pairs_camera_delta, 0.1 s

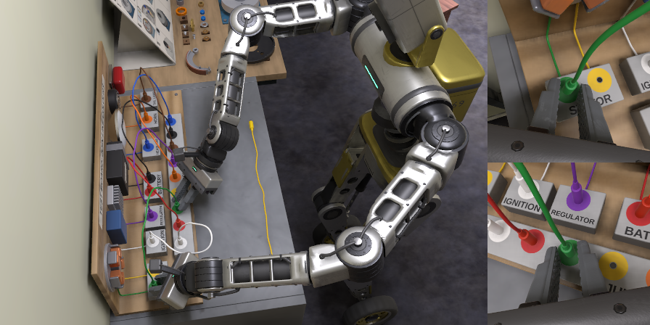R -158 98 1315, -52 77 37, -60 -64 48, 20. L -193 275 1187, -62 26 74, 35 -76 56, 20. Base. Camera 1174, -1 -59 -81

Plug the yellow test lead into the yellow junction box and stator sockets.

R: position x=+7 y=-12 z=-8 rotation rx=+0.5 ry=+0.0 rz=+0.0 | L: position x=+11 y=-6 z=-15 rotation rx=-0.1 ry=+0.0 rz=+0.0
